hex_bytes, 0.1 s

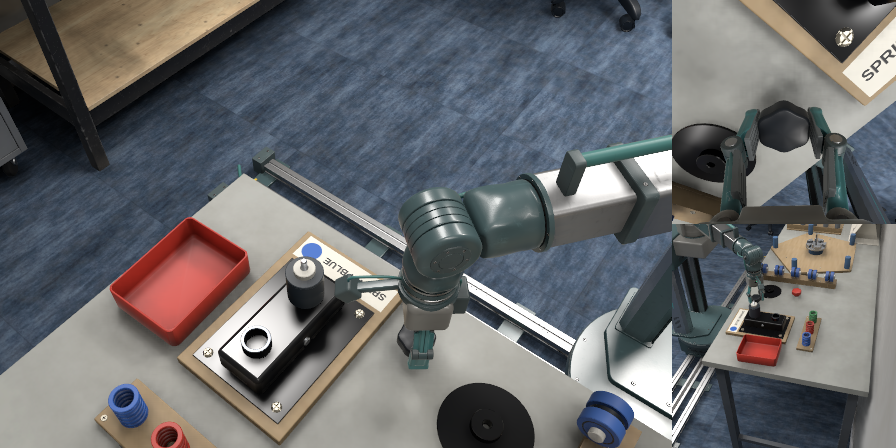R 104 743 401, 0 100 0, -1 0 100, 47. Camera 782, 0 78 62, 100 0 0

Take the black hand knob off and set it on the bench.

8007FF835800800800A31
